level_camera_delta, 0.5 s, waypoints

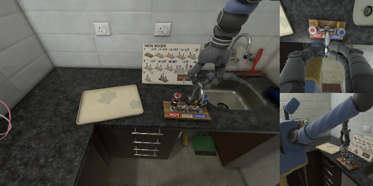R 281 352 425, 0 100 1, 100 0 -7, 24, tips 0 -24 175, 15 23 178, -15 22 178. Base. Head -6 44. Camera 619, 0 70 72, 100 0 0

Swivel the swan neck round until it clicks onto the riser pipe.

R500495500500500500518t500491501i500508500m500510500 B500500500 E501500
